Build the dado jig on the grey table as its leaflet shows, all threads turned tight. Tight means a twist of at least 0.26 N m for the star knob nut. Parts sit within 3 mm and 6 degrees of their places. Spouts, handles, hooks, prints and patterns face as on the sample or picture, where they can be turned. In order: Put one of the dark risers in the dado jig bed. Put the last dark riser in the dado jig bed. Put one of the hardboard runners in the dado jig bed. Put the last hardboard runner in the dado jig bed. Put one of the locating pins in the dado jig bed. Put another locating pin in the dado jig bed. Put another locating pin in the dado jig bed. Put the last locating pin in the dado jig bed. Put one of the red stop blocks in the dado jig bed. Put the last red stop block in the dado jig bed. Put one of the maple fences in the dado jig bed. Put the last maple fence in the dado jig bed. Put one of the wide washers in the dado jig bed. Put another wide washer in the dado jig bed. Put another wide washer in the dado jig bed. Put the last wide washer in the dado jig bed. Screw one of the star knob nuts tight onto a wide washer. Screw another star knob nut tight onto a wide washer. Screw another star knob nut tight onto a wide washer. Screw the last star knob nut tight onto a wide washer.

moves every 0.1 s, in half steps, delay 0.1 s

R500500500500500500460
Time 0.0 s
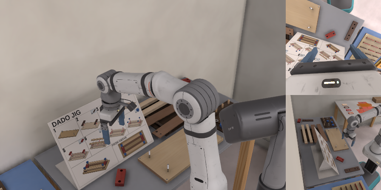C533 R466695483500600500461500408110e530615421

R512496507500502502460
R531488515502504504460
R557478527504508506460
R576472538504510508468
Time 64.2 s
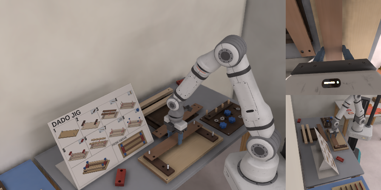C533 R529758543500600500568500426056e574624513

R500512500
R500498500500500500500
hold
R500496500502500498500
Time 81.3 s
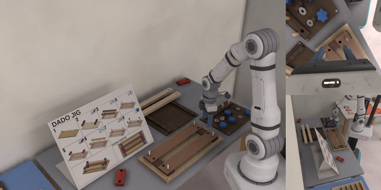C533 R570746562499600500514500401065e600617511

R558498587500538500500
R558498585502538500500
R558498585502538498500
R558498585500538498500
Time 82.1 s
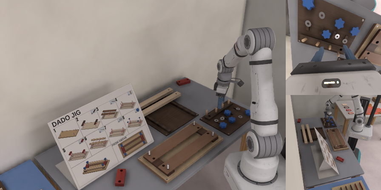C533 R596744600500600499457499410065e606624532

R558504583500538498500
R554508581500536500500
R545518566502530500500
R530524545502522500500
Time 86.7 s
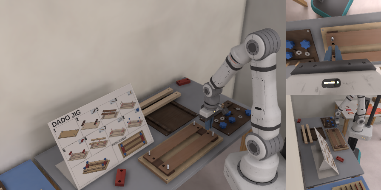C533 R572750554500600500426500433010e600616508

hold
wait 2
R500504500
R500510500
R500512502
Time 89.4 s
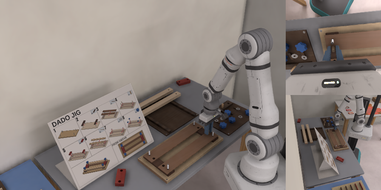C533 R571757555500600500426500433020e596618514

hold
hold
R500496500
R500484500
R504466502
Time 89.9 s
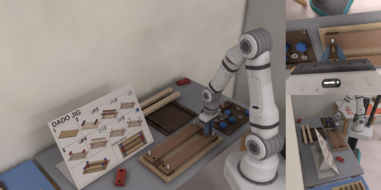C533 R571756555500600500426500433024e596618514

R511448519500506500500
R522440541500512500500
R533454568500518500500
R544476586498522500500
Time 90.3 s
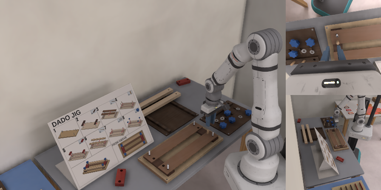C533 R575746560500600500422500437024e602616508

R548490596498522498500
R550496596500522498500
R550500596502524500500
R550502596502524500500
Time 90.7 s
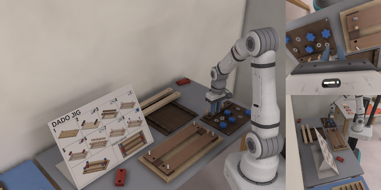C533 R585743580500600499413500451024e603618517

R548502596500524498500
R548504594500524498500
R548508594502522500500
R546514590502522500500
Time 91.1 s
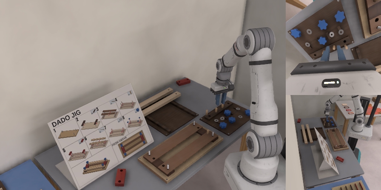C533 R594744598500600499406500465024e605623530

R535522570500518498500
R522528547500512498500
R511518523502506500500
hold
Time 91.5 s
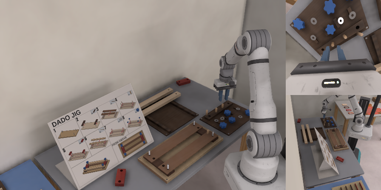C533 R601749614500600499402500478024e607630543

hold
hold
hold
R500504500
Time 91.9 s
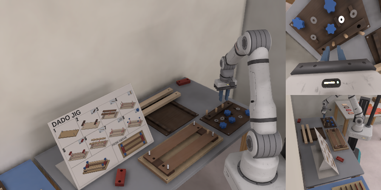C533 R602749614500600500402500479024e608631543

R500524500
R498544500
R498550498
R500540498
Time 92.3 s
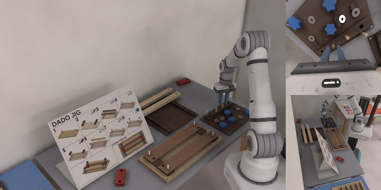C533 R602753614500600500402500478024e607632546

R500522500
R500508500
hold
hold
R500500500500500500476
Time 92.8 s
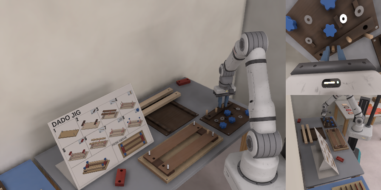C533 R602759614500600500402500478024e607635549

hold
hold
R500498500
hold
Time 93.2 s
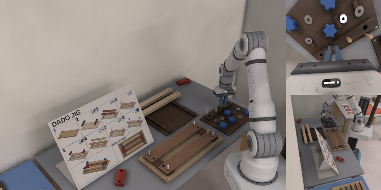C533 R602759614500600500402500478011e607635549

hold
R500490500
R500472500
R492452492
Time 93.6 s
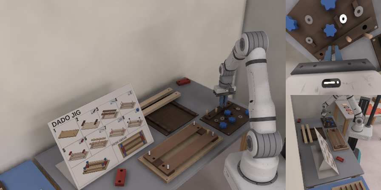C533 R602758614500600500402500478010e607634549

R481438477
R464440458
R449458440
R437478427
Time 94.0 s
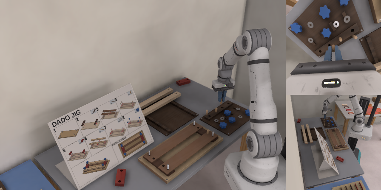C533 R596746608500600501402500479010e606628539

R434490423
R434496423
R434498423
R434500423
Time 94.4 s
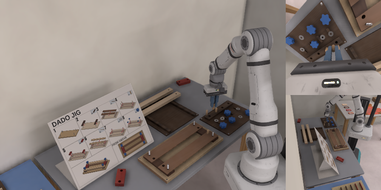C533 R582744592500600501402501478010e602622528

R434502423
R434506423
R434512423
R443520433
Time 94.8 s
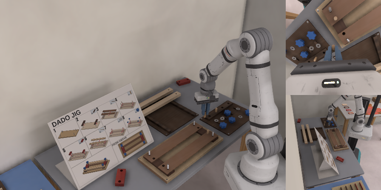C533 R570744577501600501402501479010e598619519

R460528452
R477526473
R490514490
hold
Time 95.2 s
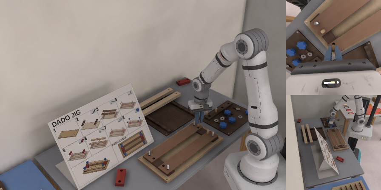C533 R561750566500600500402500478010e593620517

hold
hold
R500502500
R500506500
R500510500
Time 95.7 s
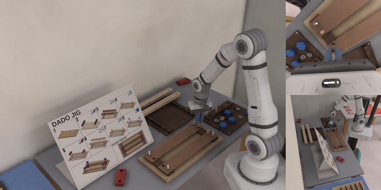C533 R561750566500600500402500478010e593620517

R500512500
R500512500
R500512500
R500512500
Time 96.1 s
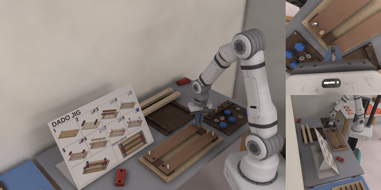C533 R561753566500600500402500478010e592621519

R500512500
R500512498
R500514498
R500514498
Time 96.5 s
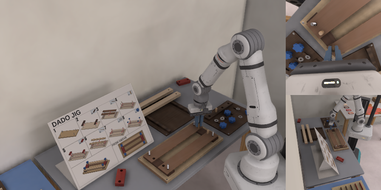C533 R561755566500600500402500478010e591621520

R500514500
R500514500
R500512500
hold
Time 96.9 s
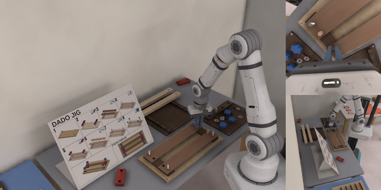C533 R561757566500600500402500478010e590622522

hold
R500500500
hold
hold
hold
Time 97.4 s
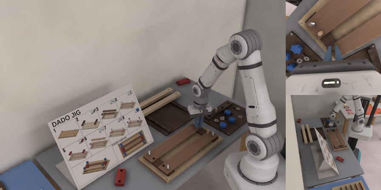C533 R561757566500600500402500478010e590622522

R500500500500500500514
hold
hold
hold
R500496500
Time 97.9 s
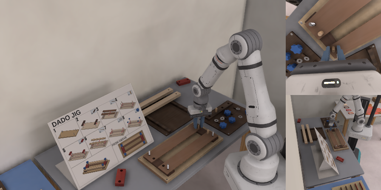C533 R561757566500600500402500478023e590622522

R500486500
R502470502
R509450512
R523440527
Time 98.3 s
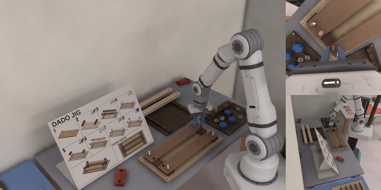C533 R561754566500600500402500478024e591621520

R540452548
R551472566
R558488577
R560496577
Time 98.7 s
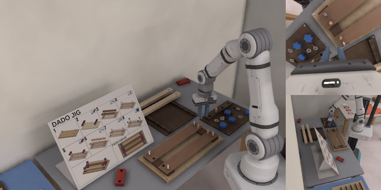C533 R568744576500600500402500478024e597619518

R563500575
R561504575
R560508577
R557514571
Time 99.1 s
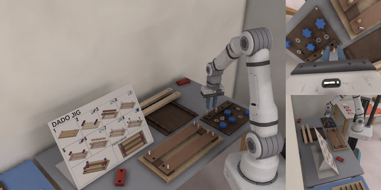C533 R581744592499600500402499478024e601622527

R544524554
R528526535
R513518517
hold
